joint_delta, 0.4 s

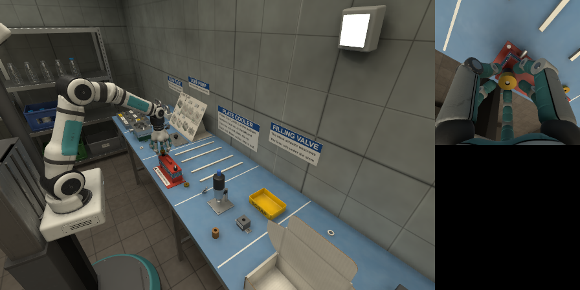R joints -31 20 106 0 54 130, 496 267 117, 0 0 -100, -16 -99 0, 42, tips 0 -29 146, 28 -9 146, 17 23 146, -17 24 146, -28 -9 146. Torso joints 644. Base. Camera 323 -829 786, 38 77 -51, 90 -44 0

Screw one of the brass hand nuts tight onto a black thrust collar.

R501502497501503012501t500499500i501500500m500500500r500500500l500500500 B500500500
